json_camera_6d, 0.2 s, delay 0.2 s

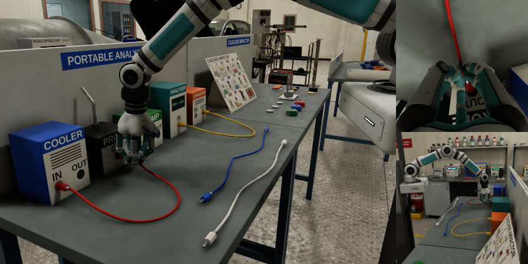R -183 80 924, -7 93 37, -97 -15 20, 7, tips 0 -12 145, 12 -4 145, 7 10 144, -8 6 143, -6 -4 142. Base. Camera 419, 0 -95 -32
{"arm": {"position": [-0.183, 0.080, 0.924], "rotation": [-0.243, 0.341, -0.908, -0.967, -0.153, 0.201], "gripper": 0.007, "thumb": [0.000, -0.012, 0.145], "index": [0.012, -0.004, 0.145], "middle": [0.007, 0.010, 0.144], "ring": [-0.008, 0.006, 0.143], "little": [-0.006, -0.004, 0.142]}, "base": [0.000, 0.000, 0.000]}

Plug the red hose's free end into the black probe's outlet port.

{"arm": {"position": [-0.190, 0.078, 0.927], "rotation": [-0.244, 0.350, -0.904, -0.964, -0.187, 0.188], "gripper": 0.024, "thumb": [0.000, 0.013, 0.125], "index": [-0.023, 0.007, 0.113], "middle": [-0.013, -0.018, 0.114], "ring": [0.014, -0.018, 0.114], "little": [0.022, 0.008, 0.115]}, "base": [0.000, 0.000, 0.000]}
